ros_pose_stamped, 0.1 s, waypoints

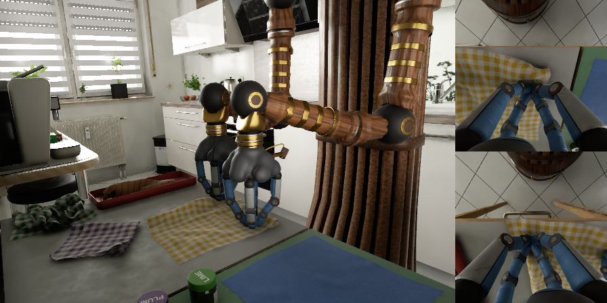R 517 -89 779, 1 0 -100, 71 70 0, 5, tips 0 -12 179, 12 0 179, 0 12 179, -13 0 179. L 562 109 779, 1 0 -100, -71 71 0, 5, tips 0 12 179, 12 0 179, 0 -13 179, -12 0 179. Base. Camera 1007 630 1100, -58 -79 -22, -80 60 -5
right_pose: {position: {x: 0.5170, y: -0.0887, z: 0.7787}, orientation: {x: 0.385, y: 0.923, z: 0.001, w: 0.003}}
right_gripper: {position: 0.0050}
right_thumb: {thumb_x: 0.0000, thumb_y: -0.0121, thumb_z: 0.1793}
right_index: {index_x: 0.0124, index_y: 0.0002, index_z: 0.1789}
right_middle: {middle_x: -0.0001, middle_y: 0.0125, middle_z: 0.1790}
right_ring: {ring_x: -0.0126, ring_y: 0.0002, ring_z: 0.1790}
left_pose: {position: {x: 0.5621, y: 0.1087, z: 0.7788}, orientation: {x: -0.382, y: 0.924, z: -0.002, w: 0.003}}
left_gripper: {position: 0.0049}
left_thumb: {thumb_x: 0.0000, thumb_y: 0.0119, thumb_z: 0.1791}
left_index: {index_x: 0.0121, index_y: -0.0003, index_z: 0.1790}
left_middle: {middle_x: -0.0003, middle_y: -0.0126, middle_z: 0.1792}
left_ring: {ring_x: -0.0124, ring_y: -0.0005, ring_z: 0.1792}
base: {forward: 0.0000, left: 0.0000, turn_left: 0.000}

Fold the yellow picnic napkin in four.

right_pose: {position: {x: 0.5050, y: -0.0889, z: 0.7763}, orientation: {x: 0.383, y: 0.924, z: 0.001, w: 0.001}}
right_gripper: {position: 0.0036}
right_thumb: {thumb_x: 0.0000, thumb_y: -0.0122, thumb_z: 0.1795}
right_index: {index_x: 0.0109, index_y: -0.0001, index_z: 0.1781}
right_middle: {middle_x: 0.0003, middle_y: 0.0110, middle_z: 0.1783}
right_ring: {ring_x: -0.0114, ring_y: 0.0000, ring_z: 0.1789}
left_pose: {position: {x: 0.5410, y: 0.1101, z: 0.7758}, orientation: {x: -0.382, y: 0.924, z: 0.000, w: 0.001}}
left_gripper: {position: 0.0028}
left_thumb: {thumb_x: 0.0000, thumb_y: 0.0114, thumb_z: 0.1786}
left_index: {index_x: 0.0122, index_y: -0.0002, index_z: 0.1786}
left_middle: {middle_x: 0.0007, middle_y: -0.0107, middle_z: 0.1782}
left_ring: {ring_x: -0.0117, ring_y: -0.0001, ring_z: 0.1793}
base: {forward: 0.0001, left: 0.0001, turn_left: 0.000}
